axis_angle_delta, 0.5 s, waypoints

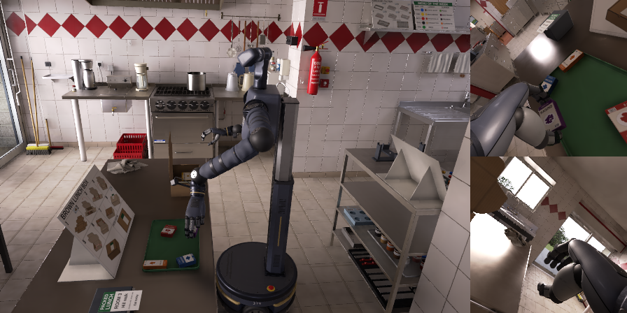R 365 -304 1002, 66 11 -74, 73 12 67, 35, tips 15 22 124, 21 73 125, 4 72 125, -13 73 122, -28 75 109. L 318 615 949, 0 0 -100, -3 -100 0, 53, tips 15 -14 125, 24 -82 126, 7 -82 125, -10 -42 56, -22 -42 51. Base. Camera 127 1734 1740, 2 -92 -38, -100 -4 3

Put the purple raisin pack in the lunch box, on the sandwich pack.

right position: 0.0 0.0 0.0; gripper: 3.6; thumb: 0.0 0.0 0.0; index: 0.0 0.0 0.0; middle: 0.0 0.0 -0.1; ring: 0.0 0.0 0.0; little: 0.0 0.0 0.0
left position: 0.6 -2.8 1.0; rotation: 0.09 0.06 -0.99 5.0; gripper: 3.8; thumb: 0.1 -1.3 -0.1; index: 0.0 0.5 0.0; middle: 0.0 0.7 -0.1; ring: 0.0 -0.2 -0.1; little: 0.0 0.0 0.0
base: 0.0 0.0 0.0
